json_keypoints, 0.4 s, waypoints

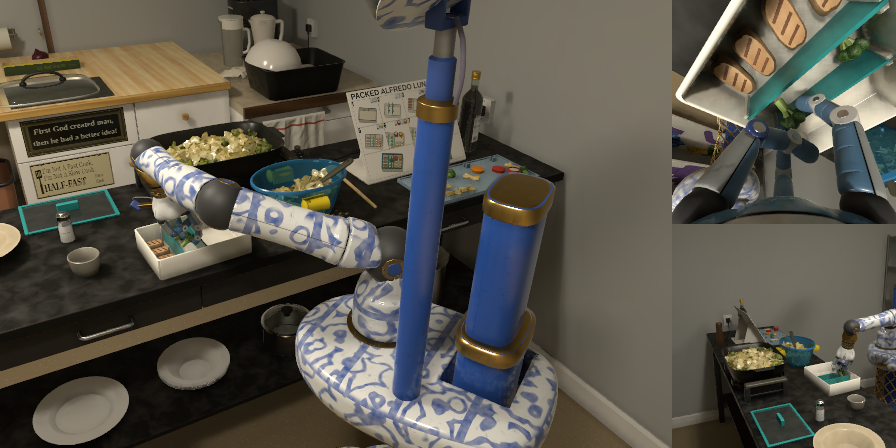R 625 -10 897, -10 -23 -97, -12 -96 25, 35, tips 0 28 102, 22 11 148, -21 11 148. Base. Camera -349 916 1690, 44 -75 -50, -86 -51 2
{"arm": {"points": [637.4, 18.3, 1012.7, 628.1, 16.6, 889.9, 621.6, -36.3, 903.5], "thumb": [0.0, 27.9, 102.1], "index": [22.4, 11.4, 148.2], "middle": [-20.8, 10.9, 148.3]}, "base": [0.0, 0.0, 0.000]}

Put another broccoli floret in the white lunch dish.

{"arm": {"points": [636.4, 19.5, 979.0, 627.3, 10.3, 858.0, 622.5, -28.5, 868.1], "index": [17.7, 10.7, 147.1], "middle": [-15.7, 10.6, 147.0]}, "base": [0.0, 0.4, 0.001]}
